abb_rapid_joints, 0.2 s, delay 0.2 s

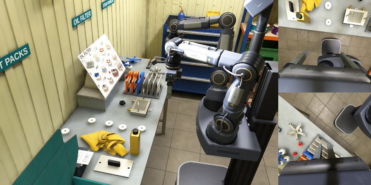R joints 15 1 8 96 -20 80 -45, 375 -341 253, 0 0 -100, -65 76 0, 17. L joints -31 3 -6 96 -18 90 24, 353 168 311, 0 0 -100, -4 -100 0, 110. Torso joints 511. Base. Camera 337 1165 918, 14 -83 -54, -98 -18 2
T_ROB_R: MoveAbsJ [15.3,1.4,8.2,96.3,-20.4,80.5,-44.9], vmax, fine, tool0;
T_ROB_R: g_MoveTo 16.7;
T_ROB_L: MoveAbsJ [-31.2,2.5,-5.6,96.0,-17.7,90.2,24.3], vmax, fine, tool0;
T_ROB_L: g_MoveTo 110.0;
Set_torso [511.2];
Set_base [0.0,0.0,0.0];

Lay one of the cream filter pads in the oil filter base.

T_ROB_R: MoveAbsJ [14.1,6.3,9.7,97.0,-21.8,76.1,-56.8], vmax, fine, tool0;
T_ROB_L: MoveAbsJ [-23.3,-4.3,-12.6,99.7,-20.4,88.4,8.4], vmax, fine, tool0;
Set_base [-0.1,0.1,0.0];
